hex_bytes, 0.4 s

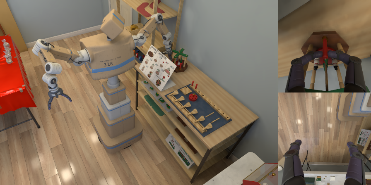R -534 1070 916, 0 100 0, 86 0 51, 126, tips 0 -74 146, 0 74 147. L 365 1315 1777, 26 96 6, -19 -1 98, 9, tips 0 14 129, 0 -11 130. Base. Camera 1417, 1 72 70, 100 -2 0

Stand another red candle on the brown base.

80080080080080080000080080080080080080081E7FF869800800800FFF800800800800800800800800800
